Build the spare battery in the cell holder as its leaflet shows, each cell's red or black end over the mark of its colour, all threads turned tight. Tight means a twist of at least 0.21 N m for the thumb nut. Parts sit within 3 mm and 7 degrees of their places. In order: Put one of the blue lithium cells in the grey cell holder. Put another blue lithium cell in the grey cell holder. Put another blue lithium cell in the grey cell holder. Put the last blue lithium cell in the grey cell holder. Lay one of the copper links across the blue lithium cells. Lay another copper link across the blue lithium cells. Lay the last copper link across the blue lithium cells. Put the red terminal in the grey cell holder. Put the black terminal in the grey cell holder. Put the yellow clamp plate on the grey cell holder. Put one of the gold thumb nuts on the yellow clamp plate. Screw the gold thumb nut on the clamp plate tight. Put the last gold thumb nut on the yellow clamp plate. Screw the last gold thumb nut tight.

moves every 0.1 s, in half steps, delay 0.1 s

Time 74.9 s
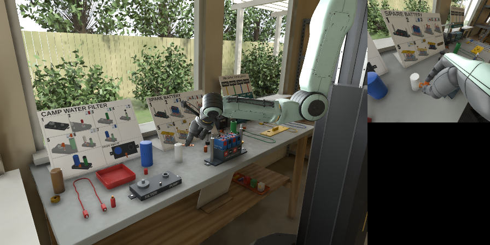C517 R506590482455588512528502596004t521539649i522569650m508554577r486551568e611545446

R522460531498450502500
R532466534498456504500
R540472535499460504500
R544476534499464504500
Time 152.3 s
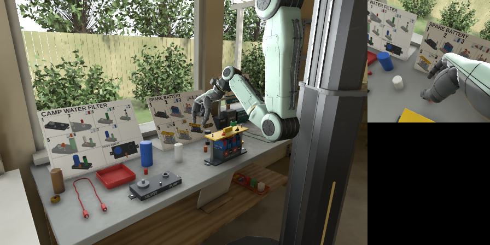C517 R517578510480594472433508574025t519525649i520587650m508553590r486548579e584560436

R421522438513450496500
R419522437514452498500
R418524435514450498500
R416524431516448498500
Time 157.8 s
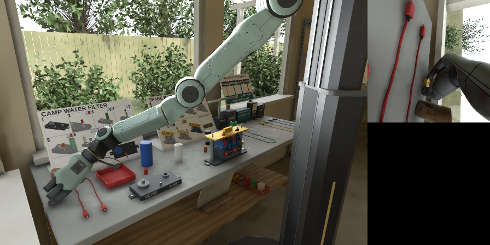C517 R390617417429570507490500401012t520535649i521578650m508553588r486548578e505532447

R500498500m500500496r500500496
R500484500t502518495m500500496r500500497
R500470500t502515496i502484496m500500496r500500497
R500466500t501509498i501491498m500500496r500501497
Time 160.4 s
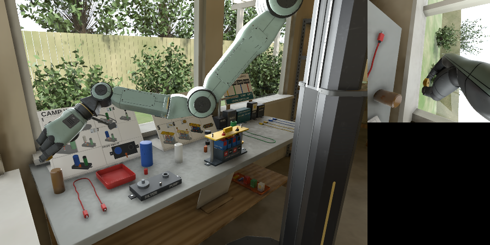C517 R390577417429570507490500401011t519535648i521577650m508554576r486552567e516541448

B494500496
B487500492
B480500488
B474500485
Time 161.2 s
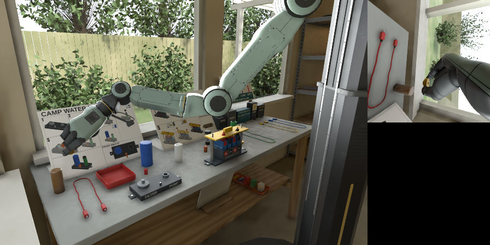C517 R405577430430571512482500402012t520535649i521577650m508554576r486552567e532541451

B447501468
B444502466
B442502463
B440502464
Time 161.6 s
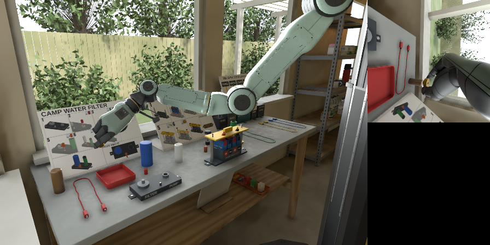C517 R427577446432570519473500404012t520535649i520578650m508554576r486552567e556541454

R500500500 B438502463
B437502462
B438502462
B439502462
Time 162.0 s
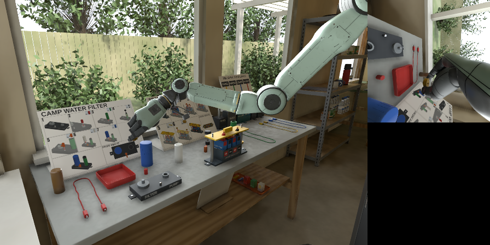C517 R459577463435570528461500408012t520535649i520578650m508554576r486552567e591541454

B440502463
B442502465
B446502466
B449502469
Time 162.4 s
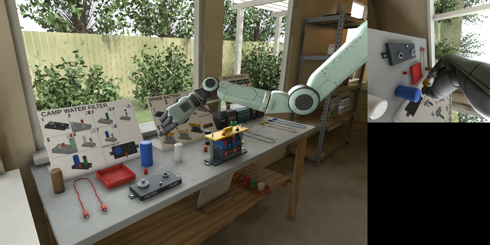C517 R488577474438570535450500413012t520535649i520578650m508554576r486552567e617541451

B454502473
Rt500509498 B459501476
B464501479
B469501481
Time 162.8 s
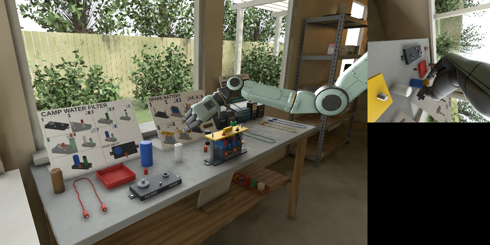C517 R510577480441570540443500418012t520535649i520578650m508554576r486552567e636541446

R498500498 B476501485
B483501491
B490501495
B496501497
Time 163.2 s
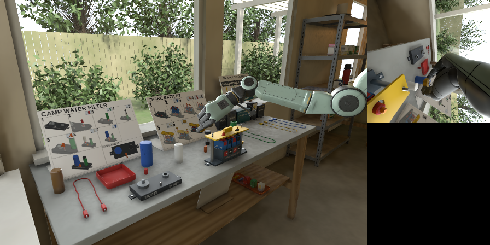C517 R521576482443570543440500420012t520535649i520578650m508554576r486552567e643541444

hold
hold
hold
hold
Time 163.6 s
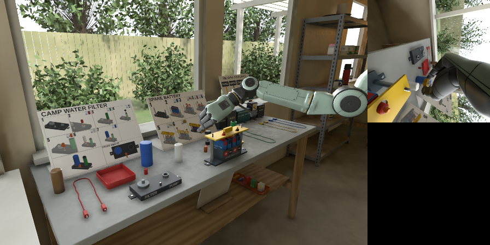C517 R521577482443570543440500420012t520535649i520578650m508554576r486552567e644541443

hold
hold
hold
R513496506500492500500 B500500500
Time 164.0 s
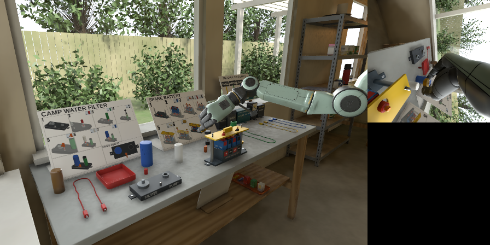C517 R522577483443570543439500420012t520535649i520578650m508554576r486552567e644541443

R531494510498482500500
R542490517496472499500t501510497i502489497
R546490522498468500500t501512497i502487497
R540498521498472502500t501514496i502485496
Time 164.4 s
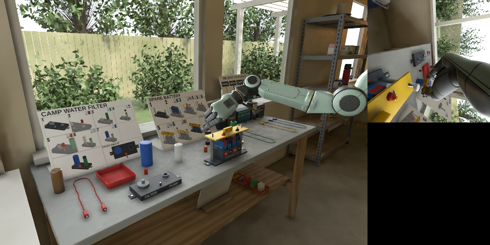C517 R528575485437571533453499412012t520535649i521577650m508554576r486552567e647540449

R530512514498478502500t501517496i502484495
R515518508498488500500t502519495i503482494
R504518502t502517495i503484495
R500512502t501515496i502487496
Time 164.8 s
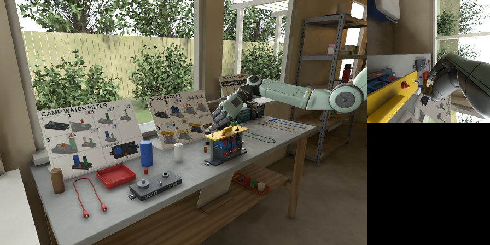C517 R533577487433570523465498406011t519535649i521577650m508554575r486552567e647539452

R502506500t501510498i501492498
Rt501509498
R500500500
hold
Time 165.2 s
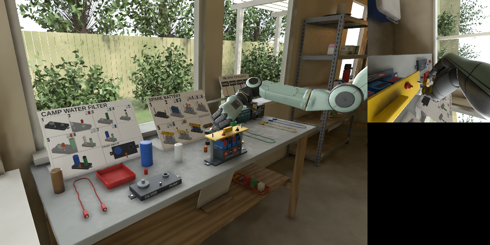C517 R534579487433571523465498406012t519534649i521577650m508554575r486552567e648539452

R500500500
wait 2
R500502500500500498500
R498506500
R498506498
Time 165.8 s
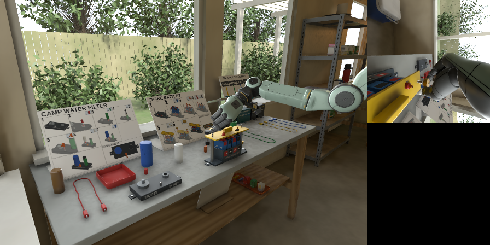C517 R533580487434571523465498406012t519534649i521577650m508554575r486552567e647539452

R500506498
R502506500
R502506500
R500508500
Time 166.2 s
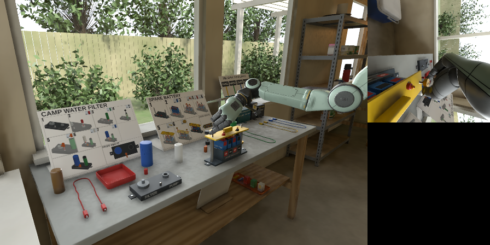C517 R533581487434571523465498406012t519534649i521577650m508554575r486552567e647539452

R500510500
R500508500
R500506500t503510498
R500506500
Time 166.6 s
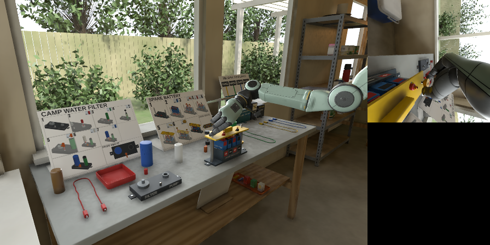C517 R533583487434571523465498406012t519534649i521577650m508554575r486552567e647539452

R500504500500502500500
R500502498500514500500t501511497i501490497
R501502496500528498500t501510498i501491498
R499502496500534500500t502510497i501490497
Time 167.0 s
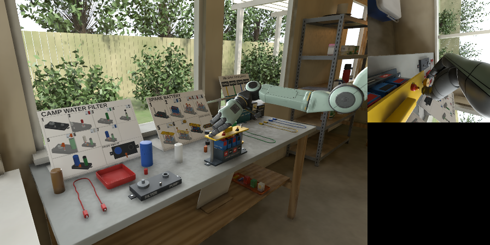C517 R533584487436571528458498409012t519535649i521578650m508554575r486552567e649542449

R499500496500532502500t503512497i502487497
R499500496500518500500t503514496i502486496
R500500498500506500500t503516495i502484495
Rt504519495i503483495
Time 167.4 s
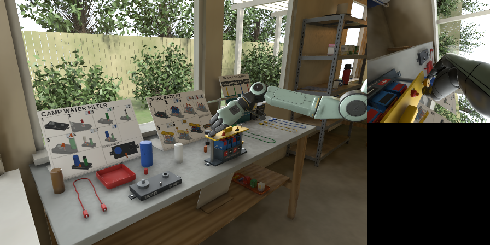C517 R533584487442572539442498418012t519535649i521577650m508554575r486552567e652545444

Rt503512497i502489497
Rt502510498i501491498
hold
Rt502509498i501492498
Rt501503499i501497499
Rt501500500i501500500
Rt500499500
Ri500501500
Rt500499500
Rt500497500i499503500
Rt501494500i499505500m500499504r500498504
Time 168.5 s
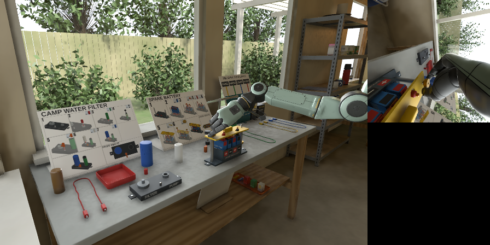C517 R533584487442572539442498419015t519533649i521580650m508554575r486552567e652546444

Rt500496500m500499507r500497507
Rt500498500m500500507r500497508
Rm500500507r500499507
Rm500500506r500500505
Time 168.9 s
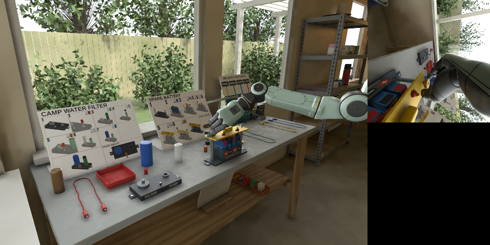C517 R533584487442572539442498419021t519528649i520585650m508553582r486549574e652546444

Rm500499504r500500503
R500498500m500500503r500500502
R500496500m500500502
R500486500
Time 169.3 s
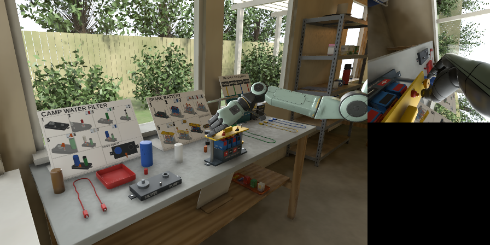C517 R533584487442572539442498419022t519528649i520585650m508552588r486548579e652546444

R500474500
R500468500
R500468500
R500480500
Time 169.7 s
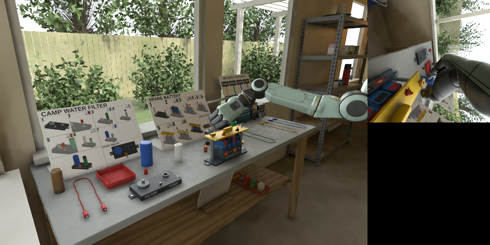C517 R533578487442572539442498419022t519528649i520585650m508552589r486549580e652545444

hold
hold
hold
Rt500496501i500506501m499500505
Rt500484502i502515502m498506526
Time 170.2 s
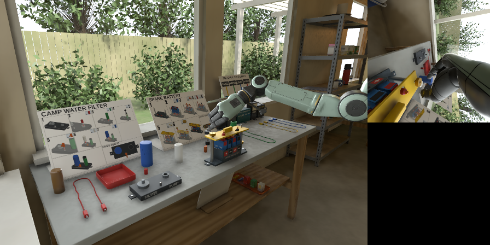C517 R533577487442572539442498419022t519528649i520585650m508552589r486549580e652545444

Rt500471501i506529501m497532551
Rt500467498i506531498m501560551
Rt500476497i507521497m501559530
Ri505510498m502540508
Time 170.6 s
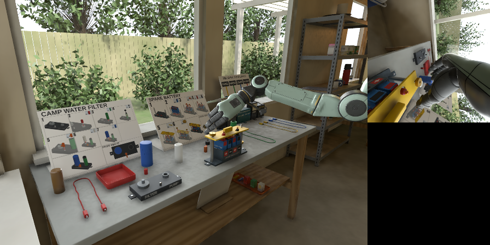C517 R533577487442572539442498419103t519492649i527621650m507607650r486549580e652545444

Rt500495499m501519500
hold
Ri501501500
hold
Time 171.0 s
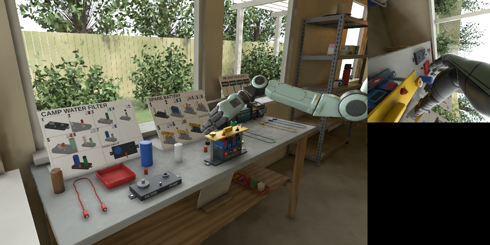C517 R533577487442572539442498419115t519487647i530625649m508625650r486549580e652545444

R500498500t500506501i500496501m500498500
R498494500495504493500t500509501i500493501m500495500
R496488501490510487500t500511501i500492500m500492500
R496490503484516480500t500511500i500494498m500490500
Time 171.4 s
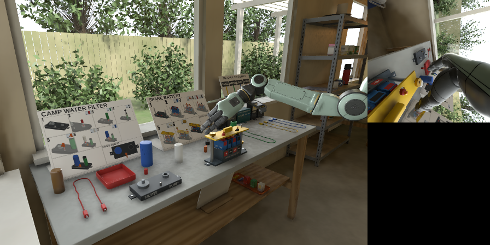C517 R533576487446575539440498420105t519495649i530616652m508622650r486549580e651545445

R496496503479520475500t500511500i500496498m500490500
R494496503475522473500t500511500i500495499m500489500
R492496501473524472500t500510500i500493500m500489500
R494492503473524474500t500511500i500490500m500489500
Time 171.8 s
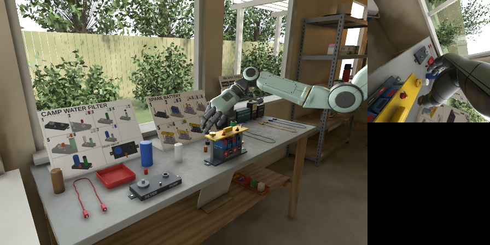C517 R533575487467589532428498431081t519508649i530609650m508608650r486549580e644539448

R496490503473524476500t500510500i500490500m500490500
R496488503471524478500t500509500i500490500m500490500
R495488505470524480500t500508500i500490500m500489500
R495492505472524482500t500507500i500489500m500490500
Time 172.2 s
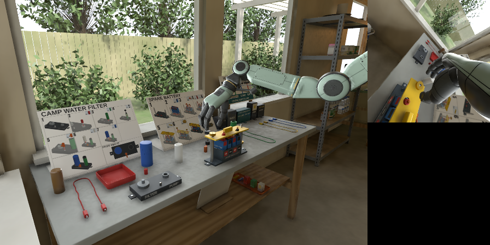C517 R533573487491599512414499448052t519522649i530594650m508592650r486549580e633527455

R498498504476522485500t500502500i500495500m500495500
R498510502485514490500t500502500i500495500m500497500
R500520500494506497500i500498500
R500516498498502500500t501508498i500495499m500495498r500500498
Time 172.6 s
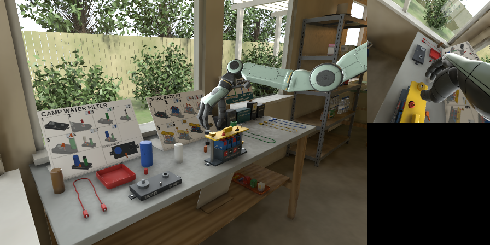C517 R533575487500600501409500458043t519525649i530587650m508587650r486549580e630521458

R500508500t500501500i500499500m500499500r500500501
Rr500500501
Rr500500501
hold
hold
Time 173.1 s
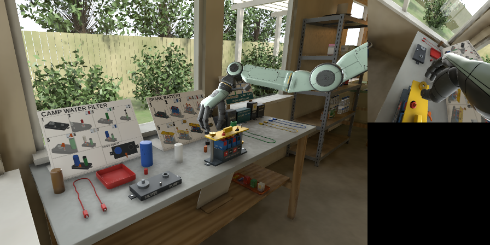C517 R533577487500600500409500459039t520527649i530586650m508585650r486548580e630521458

R500512500
R500526500
R502530500
R500526498500500502500
